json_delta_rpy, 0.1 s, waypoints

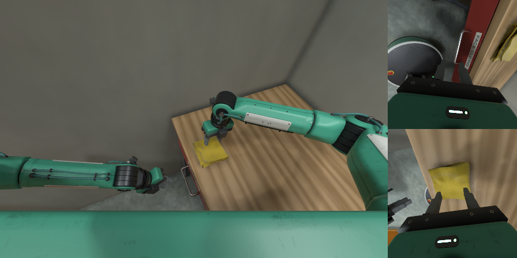R 506 -80 896, -4 9 -100, 39 -91 -10, 55. L 354 117 803, 18 -48 -86, 34 -79 51, 32. Base. Head 0 54. Camera 128 1 1512, 58 0 -82, 0 -100 0

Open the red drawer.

{"right": {"position": {"x": 12.8, "y": -34.5, "z": -23.1}, "rotation": {"roll": 3.3, "pitch": 1.6, "yaw": 0.1}}, "left": {"position": {"x": 23.1, "y": -46.6, "z": -51.1}, "rotation": {"roll": -0.1, "pitch": -0.2, "yaw": 0.0}}, "base": {"forward": -0.1, "left": 0.0, "turn_left": 0.0}, "head": {"pan": -0.2, "tilt": -0.1}}
